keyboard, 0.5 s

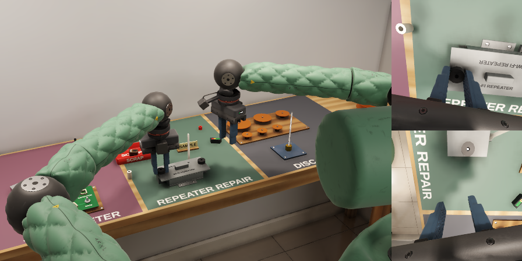R 88 663 1200, 0 100 0, -61 0 80, 38. L -120 733 1133, 0 100 0, 96 0 29, 23. Camera 1560, -1 47 88, 100 2 0

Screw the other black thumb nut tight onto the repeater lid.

L> e2 x23
